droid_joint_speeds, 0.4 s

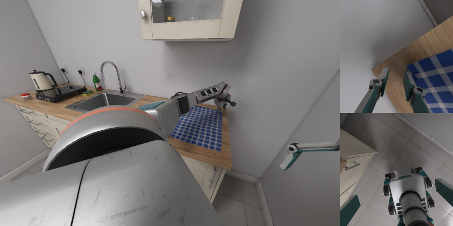R joints 118 5 -87 93 -102 115 -129, 416 44 1132, 0 0 -100, 0 -100 0, 144. L joints 77 44 -61 43 -146 70 -112, 810 645 946, 55 28 -79, -84 13 -53, 32. Torso joints 281. Camera 88 82 1391, 35 78 -51, 91 -41 0

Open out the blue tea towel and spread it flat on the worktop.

[0.00, 0.00, 0.00, 0.00, 0.00, 0.00, 0.00, 0.00, 0.16, -0.10, -0.03, -0.20, 0.02, 0.05, -0.14, 0.74, 0.000]
